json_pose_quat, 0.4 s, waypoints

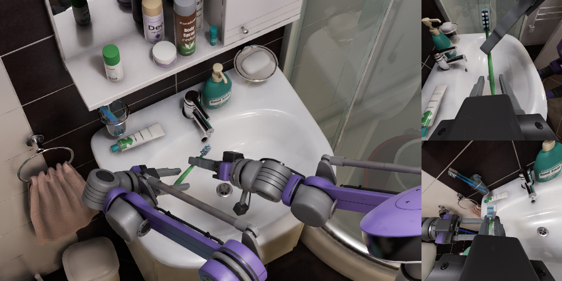R 467 109 994, 74 36 -57, -7 -79 -60, 10. L 467 155 939, 0 -80 -60, -100 0 0, 34. Camera -178 457 2480, 40 -24 -88, -48 -88 2
{"right": {"position": [0.467, 0.109, 0.994], "rotation": [0.278, -0.870, 0.160, -0.374], "gripper": 0.010}, "left": {"position": [0.467, 0.155, 0.939], "rotation": [0.318, 0.632, -0.633, 0.316], "gripper": 0.034}}

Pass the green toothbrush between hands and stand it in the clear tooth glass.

{"right": {"position": [0.475, 0.117, 1.002], "rotation": [0.259, -0.868, 0.156, -0.394], "gripper": 0.000}, "left": {"position": [0.464, 0.189, 0.949], "rotation": [0.317, 0.632, -0.632, 0.317]}}
